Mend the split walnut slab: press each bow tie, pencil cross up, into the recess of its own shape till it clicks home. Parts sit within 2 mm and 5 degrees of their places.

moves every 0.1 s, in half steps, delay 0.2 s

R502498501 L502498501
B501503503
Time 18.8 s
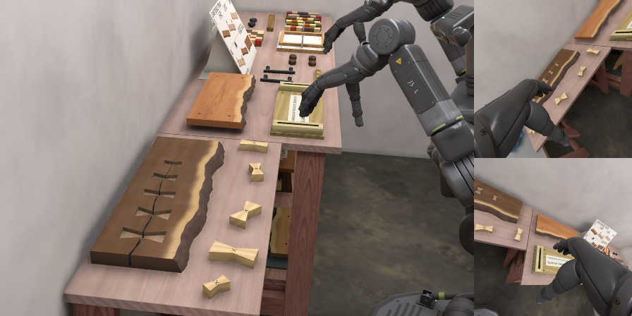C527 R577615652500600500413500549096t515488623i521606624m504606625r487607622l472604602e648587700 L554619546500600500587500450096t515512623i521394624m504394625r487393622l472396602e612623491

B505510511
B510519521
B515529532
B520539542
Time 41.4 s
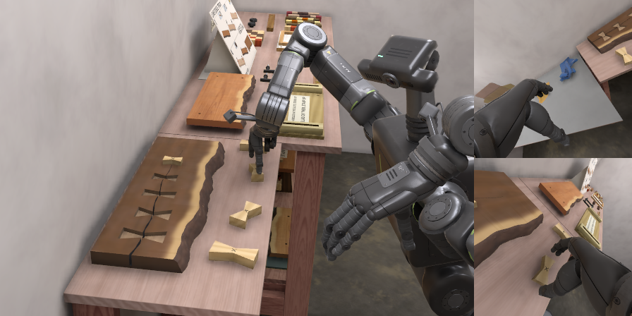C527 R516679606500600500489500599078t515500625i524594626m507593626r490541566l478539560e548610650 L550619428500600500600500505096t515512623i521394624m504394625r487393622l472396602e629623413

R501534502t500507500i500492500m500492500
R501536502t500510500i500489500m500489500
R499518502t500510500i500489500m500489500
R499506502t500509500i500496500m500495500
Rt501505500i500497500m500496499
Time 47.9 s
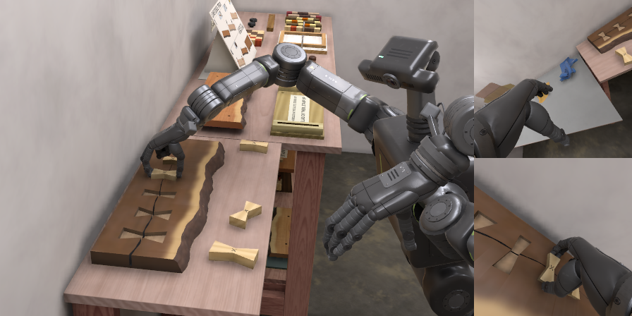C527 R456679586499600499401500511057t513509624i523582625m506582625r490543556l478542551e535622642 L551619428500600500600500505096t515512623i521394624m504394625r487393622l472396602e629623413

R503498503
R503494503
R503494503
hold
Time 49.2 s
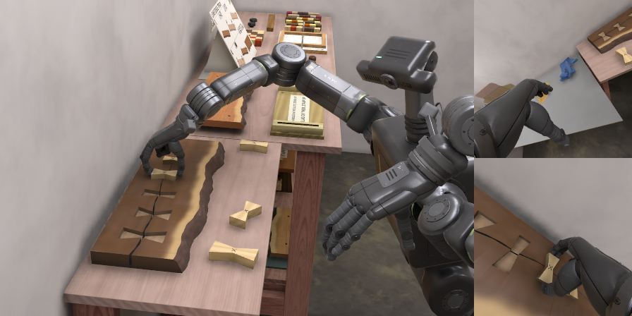C527 R456678586501600499401501511063t514507624i524585625m507585626r490543556l478542551e535622642 L550619428500600500600500505096t515512623i521394624m504394625r487393622l472396602e629623413

R561480566500502500500t501487500i499513501m500516500r500498507l501498506
R574492579500504500500t501490499i500509500m500512499l500499503
R579498585i500505499m500505499r500501503l500500503
R581500585500504500500t500499500i500501500r500500502l500500502
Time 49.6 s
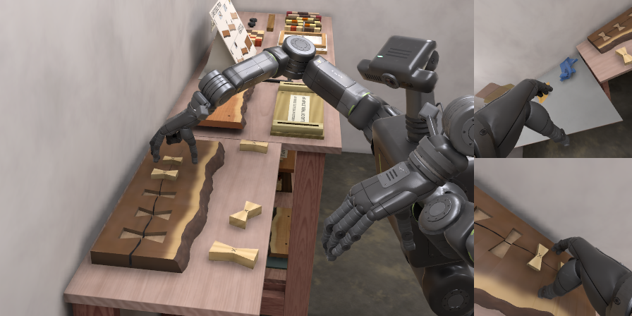C527 R463672593501600499401501511087t515496624i524598626m507598626r490541560l478540554e542619649 L550619428500600500600500505096t515512623i521394624m504394625r487393622l472396602e629623413

R582500583r500500502
R584498584501504498500r500499502
R582498583l501500501
R582498583501502498500
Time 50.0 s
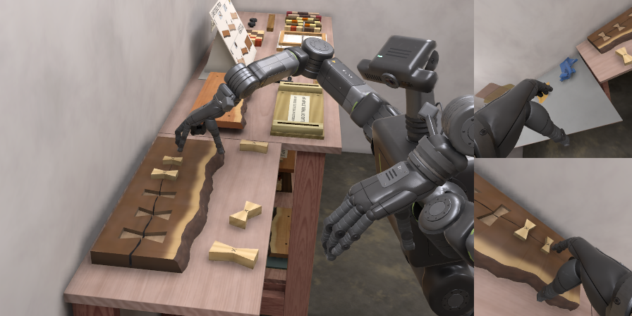C527 R478672609500600499401500514096t515491624i524601626m507603625r490541564l478540558e557624664 L550619428500600500600500505096t515512623i521394624m504394625r487393622l472396602e629623413

R580500583500502500500
R580500581502504501500l500499501
R582500583
R580500581501504498500
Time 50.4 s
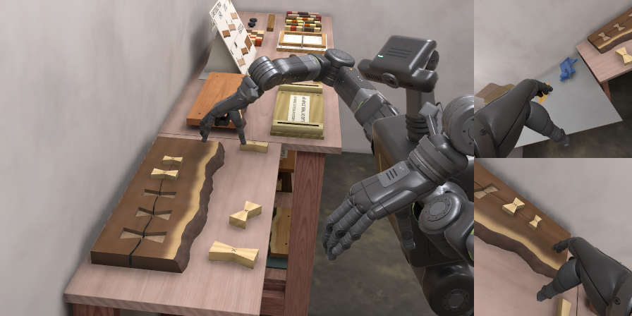C527 R495672627500600499401500516096t515491624i524602626m507602625r490540566l479540559e575634675 L550619428500600500600500505096t515512623i521394624m504394625r487393622l472396602e629623413

R573506577
R563514566501502498500
R547526549
R529534530
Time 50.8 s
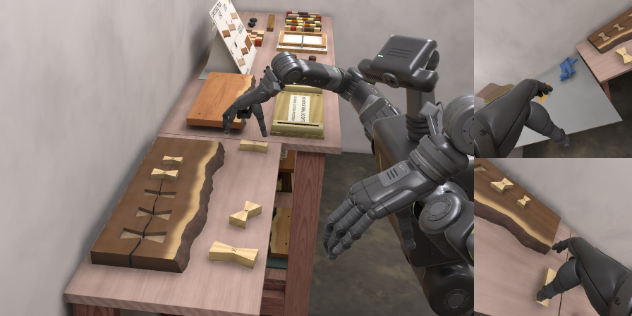C527 R510673642500600499402500518096t515491624i524602626m507602625r490540566l478539560e594650680 L550619428500600500600500505096t515512623i521394624m504394625r487393622l472396602e629623413

R513530514
R503520505
R499510502
hold
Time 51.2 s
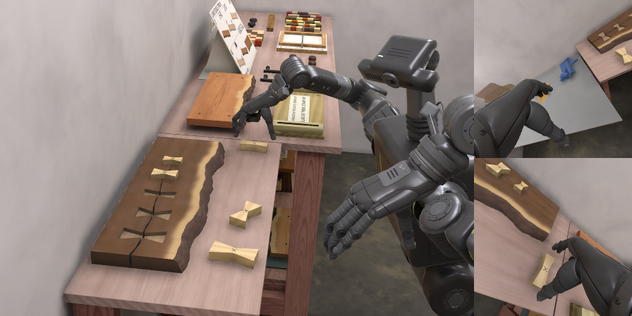C527 R516678647500600500402500518096t515491624i524602626m507602625r490540566l478539560e603658680 L550619428500600500600500505096t515512623i521394624m504394625r487393622l472396602e629623413

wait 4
R497498497
hold
hold
R500500500
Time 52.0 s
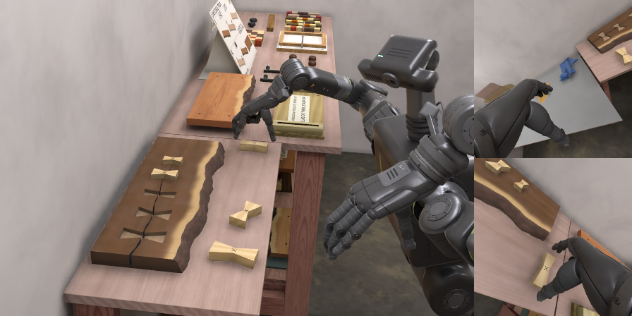C527 R516679647501600500402501518096t515491624i524602626m507602625r490540566l478539560e604659680 L550619428500600500600500505096t515512623i521394624m504394625r487393622l472396602e629623413

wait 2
R500518500t500506500i500496500m500494500e506512500
R499536502t500511500i500490500m500488500e511518497
R499536502t500512500i500489500m500487501
R498516499501500502500t500504499i500492499m500494500
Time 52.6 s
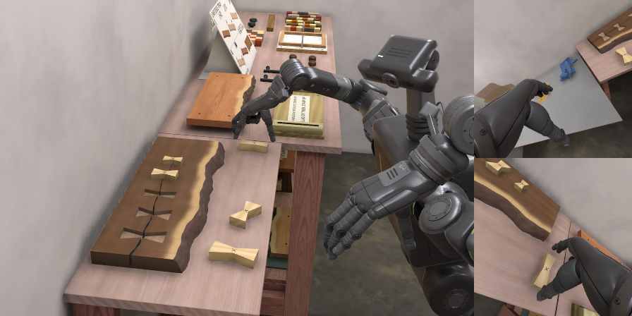C527 R516679647500600500402501518095t515492624i524602626m507602625r490540566l478539560e604659680 L550619428500600500600500505096t515512623i521394624m504394625r487393622l472396602e629623413

R501508498t500509501i500499500m499497500
R500506500t501527500i499491501m499488499r500500498l501501498
Rt503544495i499482501m499480497r500500497
Rt503548492i499478500m500477496l501500497
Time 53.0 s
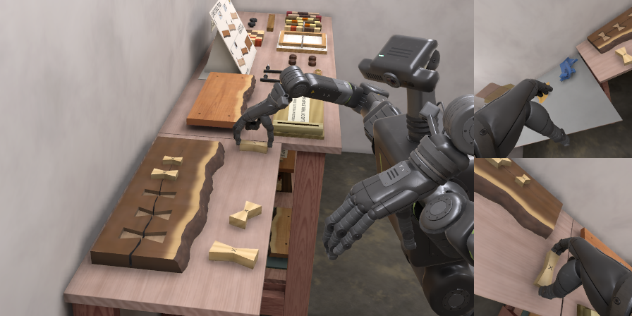C527 R516684647499600500402499518079t515499624i524593625m507593625r490540566l478539560e605661679 L551619428500600500600500505096t515512623i521394624m504394625r487393622l472396602e629623412

Rt503549491i499476499m500475496r500500497l501500498
R498494501r500500497l500500498
R498476499l500500498
R493452494r500500497l500500498
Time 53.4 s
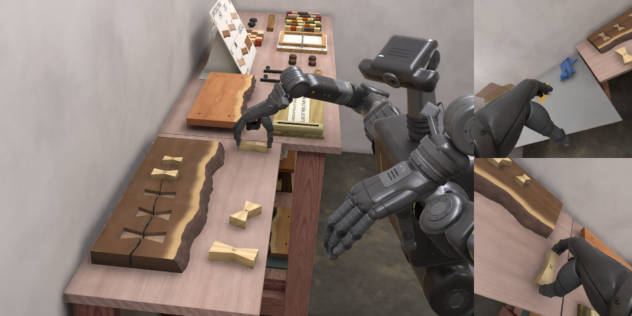C527 R516685647500600500402500518076t515502625i524593626m506592625r490540563l479539557e605661679 L551619428500600500600500505096t515512623i521394624m504394625r487393622l472396602e629623412

R486430482
R469432459m499474496r500501497l500501498
R450450431
R433472408500498500500
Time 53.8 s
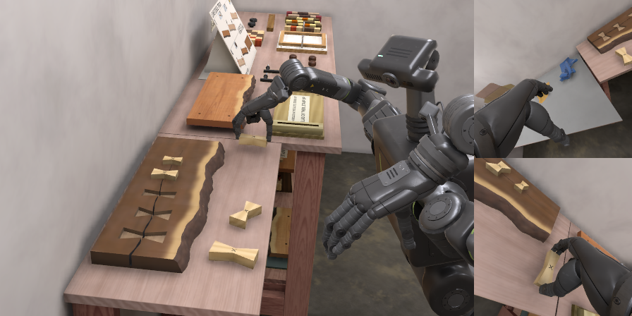C527 R515677646500600500402500518075t515502625i524593626m507593625r490540559l479540554e602657680 L550619428500600500600500505096t515512623i521394624m504394625r487393622l472396602e629623413

R427488400500496500500r500501498l500501498
R425496400
R427500400498498499500e396418456
R427500398r499502499
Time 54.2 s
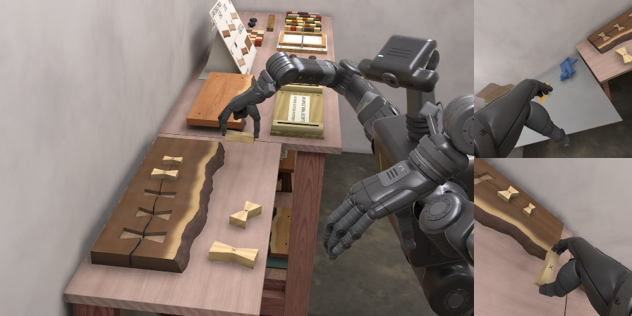C527 R503670631500600501401500517075t515502625i524593626m506593625r490541557l478541552e584641679 L550619428500600500600500505096t515512623i521394624m504394625r487393622l472396602e629623413

R427498400499498502500
R427498398499496502500
R427498400
R427498400
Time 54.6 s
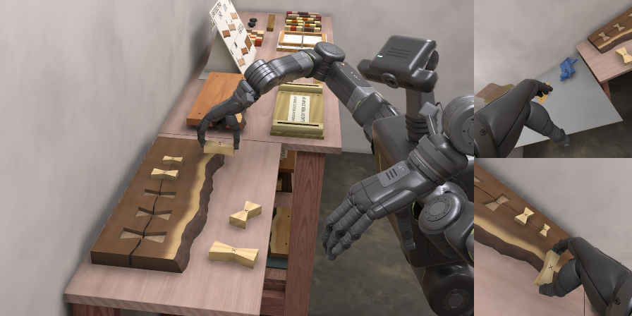C527 R489671611501600500401500516075t515502625i524593626m506593625r490543556l478541551e564627669 L550619428500600500600500505096t515512623i521394624m504394625r487393622l472396602e629623413

R427498400499498502500e416466410
R427498398499496502500
R429496401
R432498406
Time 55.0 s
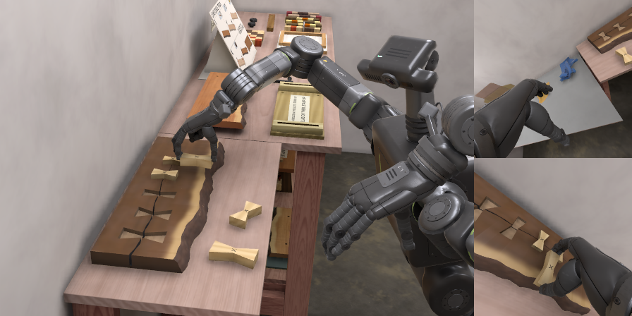C527 R475671592500600500401500514075t515502625i524593626m506593625r490543556l478541551e546620653 L550619428500600500600500505096t515512623i521394624m504394625r487393622l472396602e629623413

R436498413499498502500
R447504426
R460512446
R476516467
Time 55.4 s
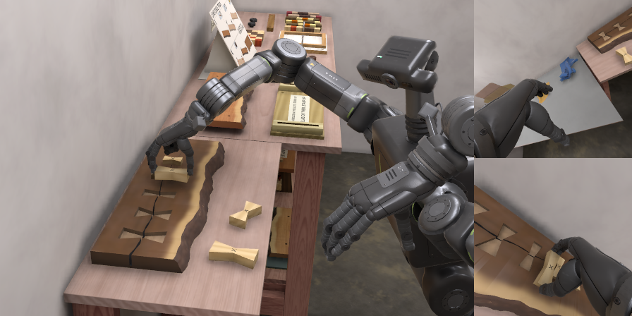C527 R461671573500600500401500512075t515502625i524593626m506593625r490543556l478541551e533618634 L550619428500600500600500505096t515512623i521394624m504394625r487393622l472396602e629623413

R489516487
R499510498
R501506502
hold
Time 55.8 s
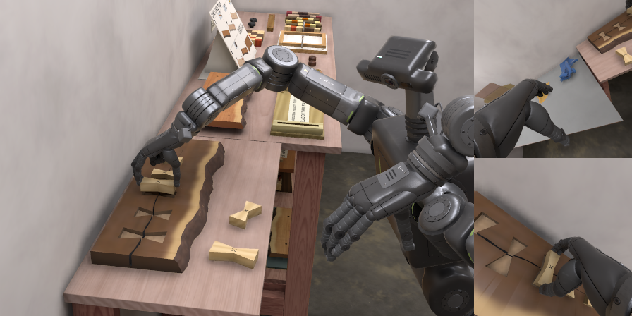C527 R455674565500600500401500512075t515502625i524593626m506593625r490543556l478541551e528620626 L550619428500600500600500505096t515512623i521394624m504394625r487393622l472396602e629623413

hold
hold
hold
hold
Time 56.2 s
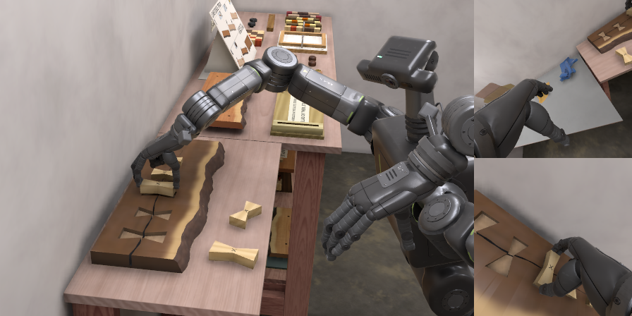C527 R455675565500600500401500512075t515502625i524593626m506593625r490543556l478541551e528620626 L550619428500600500600500505096t515512623i521394624m504394625r487393622l472396602e629623413

R503496503
R505496505
hold
R503496503
Ri498475499
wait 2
R501500502500498500500
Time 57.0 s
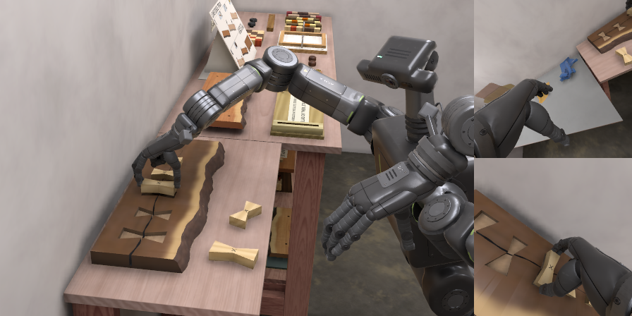C527 R455674565500600500401500512075t515502625i523593626m506592625r490543556l478541551e528620626 L550619428500600500600500505096t515512623i521394624m504394625r487393622l472396602e629623413

R503502503
R503504503
R501504502
R501506502
R501508502
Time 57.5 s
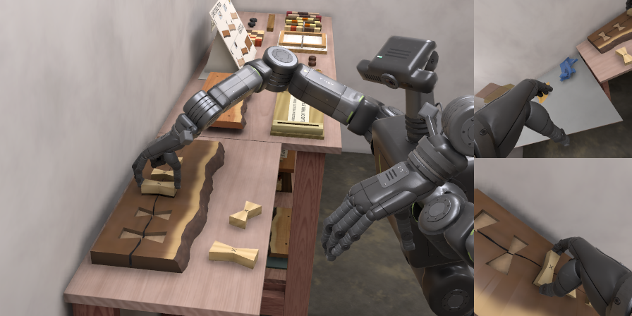C527 R455675565500600500401500511075t515502625i523593626m506592625r490543556l478541551e528620627 L550619428500600500600500505096t515512623i521394624m504394625r487393622l472396602e629623413

R501512502
R501516502499500498500
hold
hold
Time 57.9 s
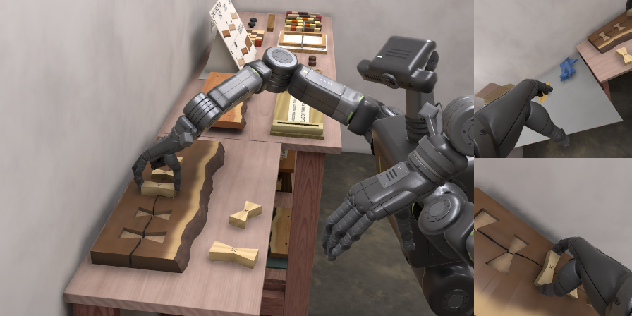C527 R455676565499600500401499511075t515502625i523592626m506592625r490543556l478541551e528621627 L550619428500600500600500505096t515512623i521394624m504394625r487393622l472396602e629623413

hold
R503500505
R503488505
R501486502498500499500
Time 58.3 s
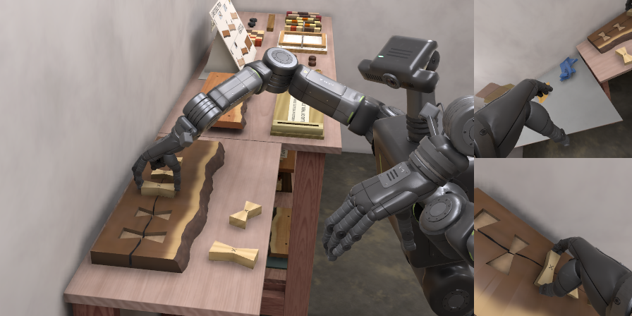C527 R455676565500600500401500511075t515502625i523592626m506592625r490543556l478541551e527621627 L550619428500600500600500505096t515512623i521394624m504394625r487393622l472396602e629623413

R502488501495498503500
R502494501
R504500501
R502504501498500499500
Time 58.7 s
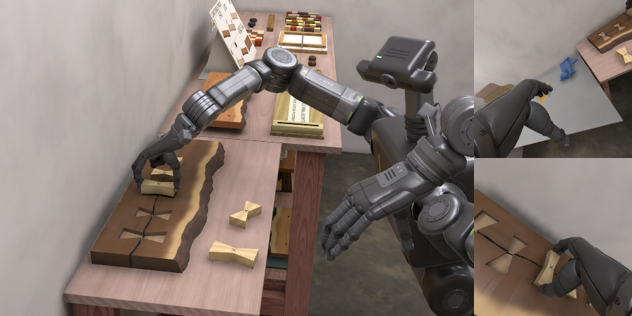C527 R455675565500600499401500511075t515502625i523593626m506592625r490543556l478541551e528621627 L550619428500600500600500505096t515512623i521394624m504394625r487393622l472396602e629623413

R501506502
R501506502
R501506502
R502510501e499496496
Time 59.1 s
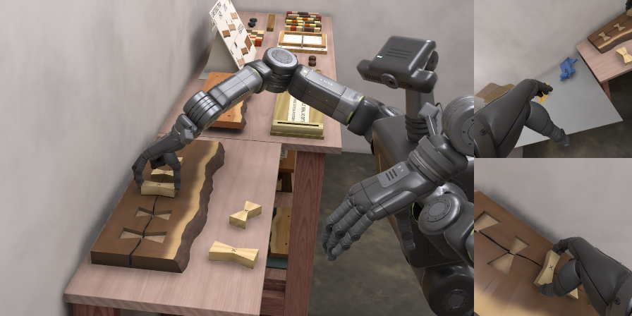C527 R455676565500600497401500510075t515502625i523593626m506592625r490543556l478541551e528621628 L550619428500600500600500505096t515512623i521394624m504394625r487393622l472396602e629623413

R501512502e499498496
R502508501
hold
hold
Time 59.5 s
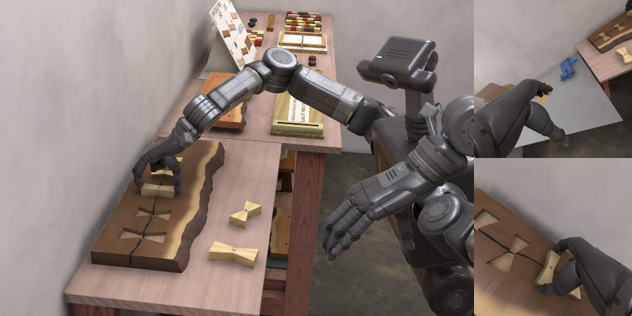C527 R455678565500600497401500510075t515502625i523593626m506592625r490543556l478541551e528621628 L550619428500600500600500505096t515512623i521394624m504394625r487393622l472396602e629623413

R501510502
R501518502
R503524503
R501526502
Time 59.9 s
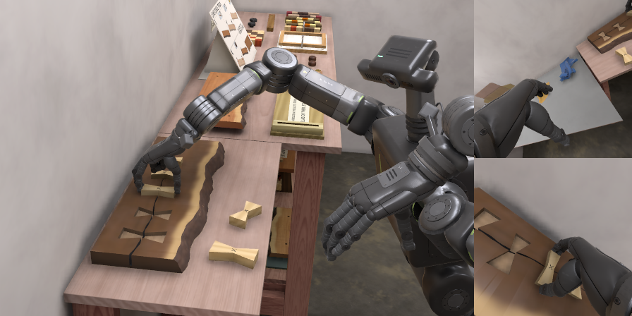C527 R455678565499600497401500510075t515502625i523592626m506592625r490543556l478541551e528621628 L550619428500600500600500505096t515512623i521394624m504394625r487393622l472396602e629623413

hold
R501524502
R501514502
R501504502
R501498502
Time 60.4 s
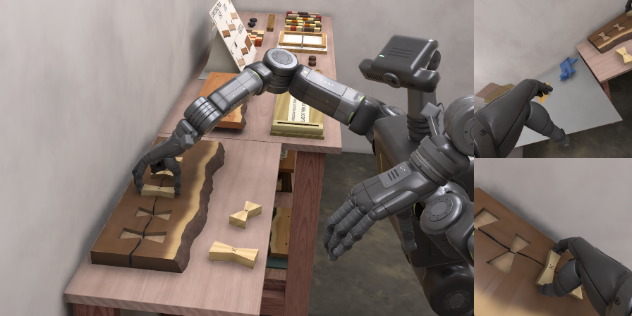C527 R455679565499600497401499510075t515502625i523592625m506592625r490543556l478541551e528622628 L551619428500600500600500505096t515512623i521394624m504394625r487393622l472396602e629623412

R503494503
R503492503
hold
hold
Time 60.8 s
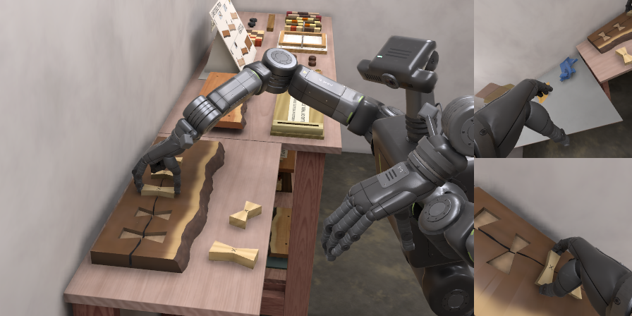C527 R455679565500600497401500510075t515502625i523592626m506592625r490543556l478541551e528622628 L550619428500600500600500505096t515512623i521394624m504394625r487393622l472396602e629623413

R501496502t502538495i499482500m500481498
Rt500513501i500494501m500493500
Rt500499500i500501500m500501500
R502494501t500499500i500501500m500501500
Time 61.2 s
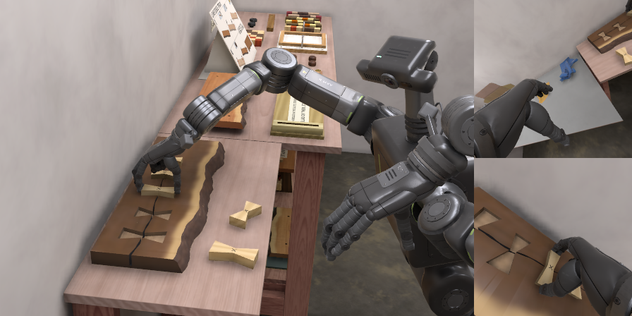C527 R455678565500600497401500510076t515502625i523593626m506593625r490543556l478541551e528622628 L550619428500600500600500505096t515512623i521394624m504394625r487393622l472396602e629623413

R504480501t500499500i500502500m500502500
R510464501500496500500t500499500i500502500m500502500
R526462496502486501500t500494500i500505500m500505500r500499501l500499501
R543474493502474501500t500491499i500508499m500508500r500499502l501498503
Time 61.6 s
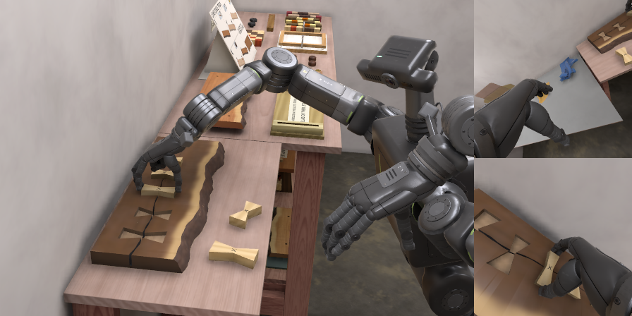C527 R455676565500600497401500510081t515500625i523595626m506595625r490543556l478541551e528621628 L550619428500600500600500505096t515512623i521394624m504394625r487393622l472396602e629623413

R559486488500464500500i500505500m500506500r500498506l501498505
R565494488500460500500t500497500r500499504
R571498488500458500500r500499507
R572498486500456500500r500499505l500500502
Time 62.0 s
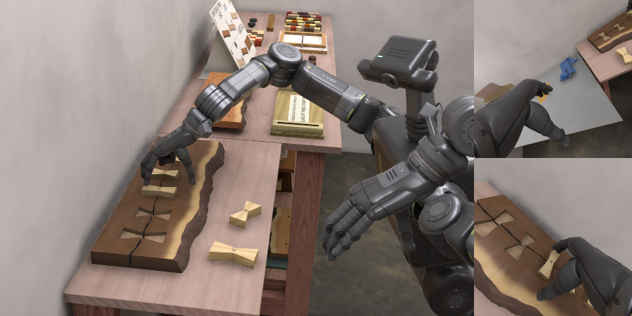C527 R464672563500600498400500493096t515491624i523603625m506602625r490541560l479539555e531619632 L550619428500600500600500505096t515512623i521394624m504394625r487393622l472396602e629623413

R572498486501456498500r500499503
R572500486501456498500r500500502l500500502
R570500485500458500500e518500525
R570500485500458500500l501500502e518500525
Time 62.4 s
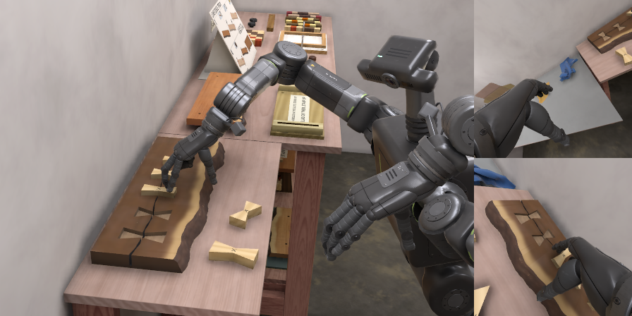C527 R477672560500600499407500464096t515491624i523602625m506602625r490540565l478539557e535620640 L550619428500600500600500505096t515512623i521394624m504394625r487393622l472396602e629623413

R572496486500458500500
R572496486500456500500
R571500488501456498500
R569502487501458498500
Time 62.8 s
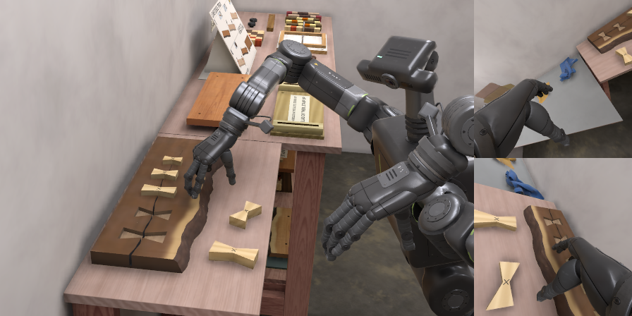C527 R490672557500600499420500440096t515491624i523602625m506602625r490541566l479539559e538621645 L550619428500600500600500505096t515512623i521394624m504394625r487393622l472396602e629623413

R565506488500460500500
R561512489500464500500
R548524492500472500500
R535532493500478500500
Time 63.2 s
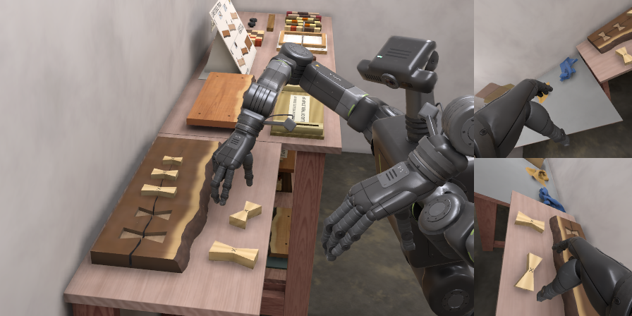C527 R503673554500600500440500420096t515491624i523602625m506602625r490541566l479539559e540623649 L550619428500600500600500505096t515512623i521394624m504394625r487393622l472396602e629623413

R519532497
R508522500
hold
hold
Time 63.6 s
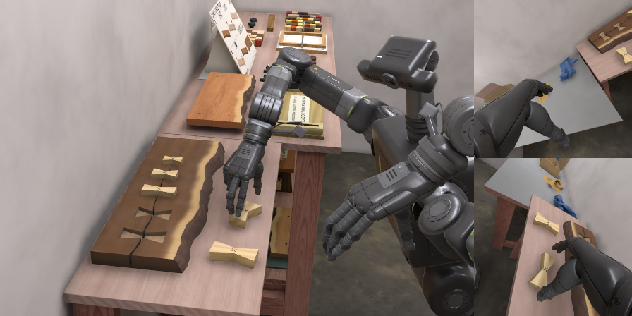C527 R509678552500600500451500413096t515491624i523602625m506602625r490541566l479539559e540627650 L550619428500600500600500505096t515512623i521394624m504394625r487393622l472396602e629623413

hold
R501518502t500504500i500499500m500497500e499500498
R499536502500498500500t500509500i500494500m500491500
R501536502t500513500i500490500m500488500
R499520502t500507500i500490499m500489500
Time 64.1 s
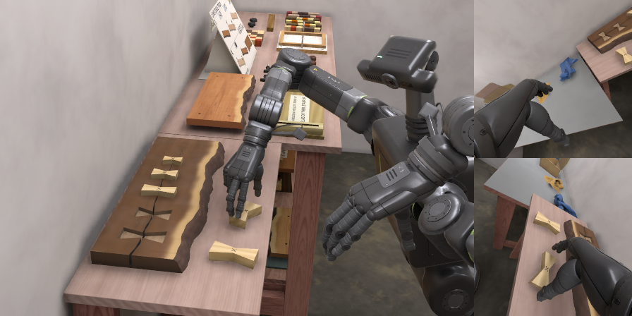C527 R509680552500600500450500413095t515492624i523602626m506602625r490541566l479539559e539627650 L550619428500600500600500505096t515512623i521394624m504394625r487393622l472396602e629623413

Rt500501500i500499500m500499500
Rt500519501i500495501m500493500r500500498l500500499
Rt501537497i499487502m500485499r500500497l500500497
Rt503550492i499478501m500477497l501500497
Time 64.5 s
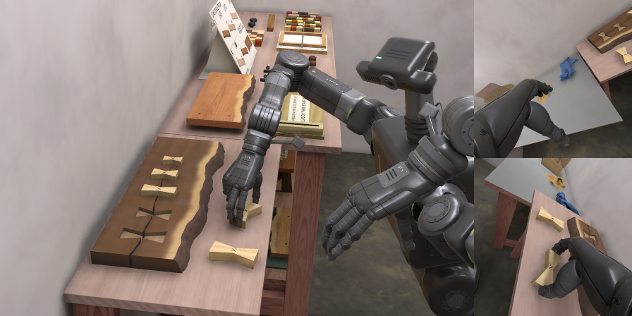C527 R509685552500600500451500413079t515499624i523594625m506593625r490541566l479539559e539629650 L550619428500600500600500505096t515512623i521394624m504394625r487393622l472396602e629623413

Rt503548491m500476496r500500497
R502490501t503548490i499476499m499475496r500500497l501501498
R502474501l501501498
R494452500500504500500m499474496r500500497l500500498
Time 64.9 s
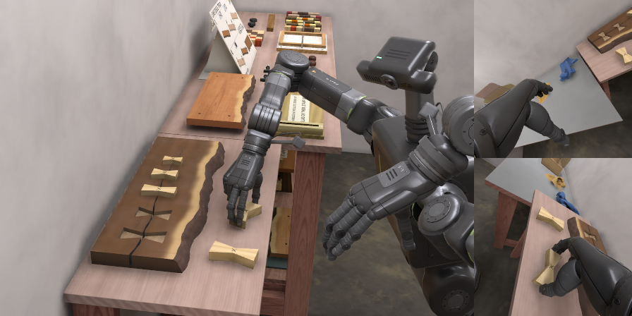C527 R509685553500600500451500413076t515503625i524594626m507594625r490540563l479539556e539629650 L550619428500600500600500505096t515512623i521394624m504394625r487393622l472396602e629623413

R484434500500510500500l500500498
R470434496500520500500
R453448492500530500500r500501497l500501498e492464473
R440470491500538500500e488468468
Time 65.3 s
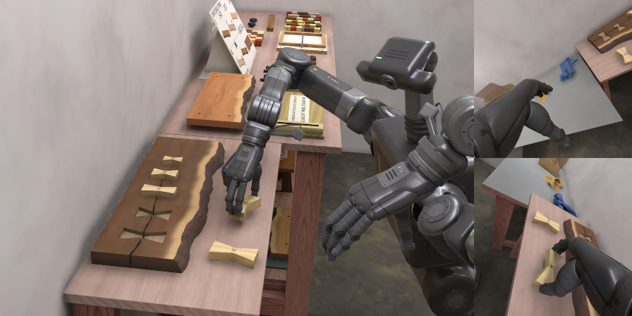C527 R508678552500600500449500414075t515503625i524594626m506594625r490540560l479540554e539626650 L550619428500600500600500505096t515512623i521394624m504394625r487393622l472396602e629623413

R437484490499540502500e483476462
R437494490499540502500e481482462
R437496490499540502500r500501499l500501499e481484462
R437496490500540500500e480484458
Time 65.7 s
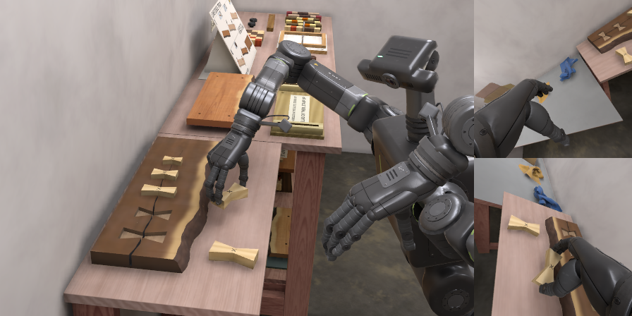C527 R498671550501600500431501428075t515503625i524594626m506594625r490541557l478541552e537621644 L550619428500600500600500505096t515512623i521394624m504394625r487393622l472396602e629623413

R438498490500540500500e479486453
R437498490499540502500r499501499e479486447
R437498490499540502500e481486447
R437498490499540502500
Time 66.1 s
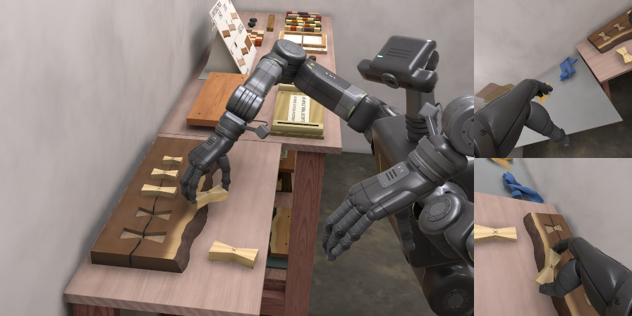C527 R487670548501600500416501446075t515503625i524594626m506594625r490542557l478541551e533618635 L550619428500600500600500505096t515512623i521394624m504394625r487393622l472396602e629623413

R438496490500540500500
R438498490500540500500
R438498490502538501500
R440500491501538502500
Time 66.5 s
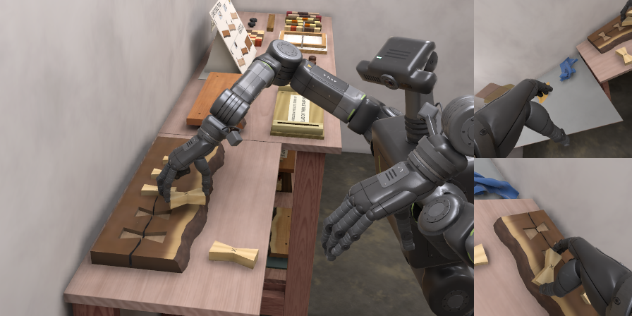C527 R472670546501600500404501473075t515503625i524594626m506594625r489543556l478542551e529616625 L550619428500600500600500505096t515512623i521394624m504394625r487393622l472396602e629623413

R444500492499536502500
R452506494499530502500
R462514496500524500500
R476520496500516500500
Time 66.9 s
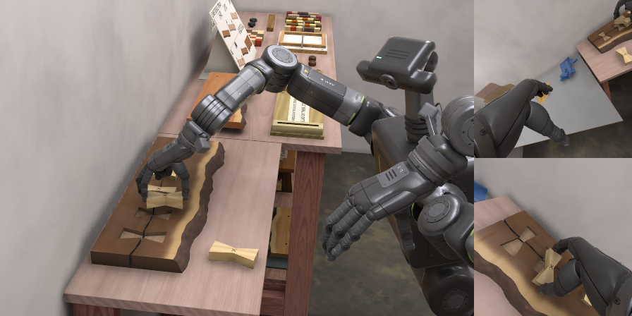C527 R461671543501600500400501498075t515503625i524594626m506594625r489543556l478542551e526616613 L550619428500600500600500505096t515512623i521394624m504394625r487393622l472396602e629623413

R490516499
R498510501499502502500
R501504502
hold
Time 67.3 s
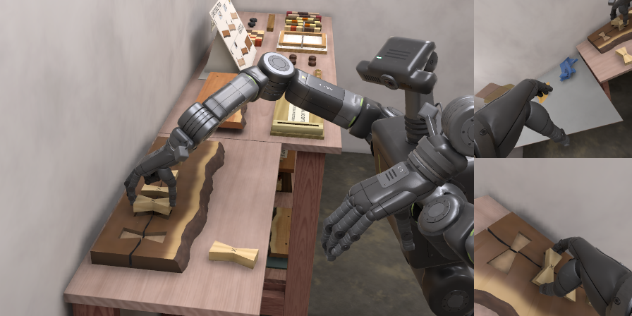C527 R455674542501600500401501510075t515503625i524594626m506594625r489543556l478542551e523619607 L550619428500600500600500505096t515512623i521394624m504394625r487393622l472396602e629623413

hold
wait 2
R501502502
R501504502
R503506503
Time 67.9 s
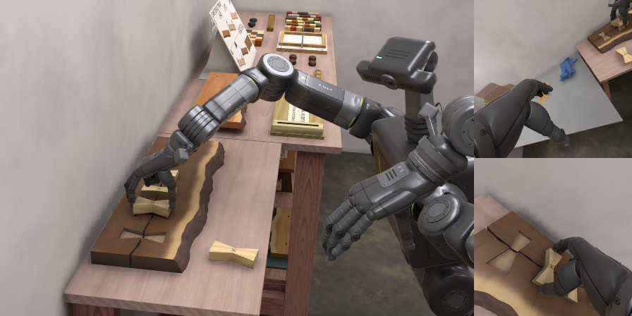C527 R455675542500600500401500510075t515503625i524594626m506594625r489543556l478542551e523619607 L550619428500600500600500505096t515512623i521394624m504394625r487393622l472396602e629623413

R504506501
R502508501
R501510502
R501514502
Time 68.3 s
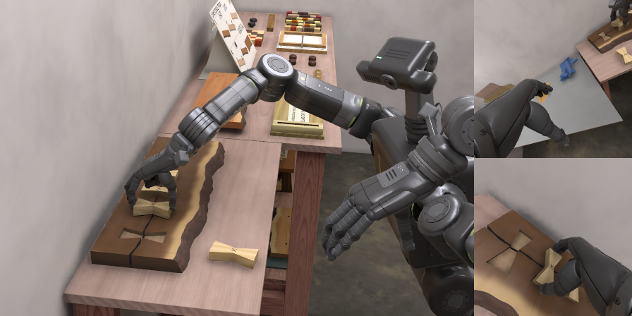C527 R455676543500600500401500510075t515503625i524594626m506594625r489543556l478542551e523620607 L550619428500600500600500505096t515512623i521394624m504394625r487393622l472396602e629623413

hold
hold
hold
R501510502
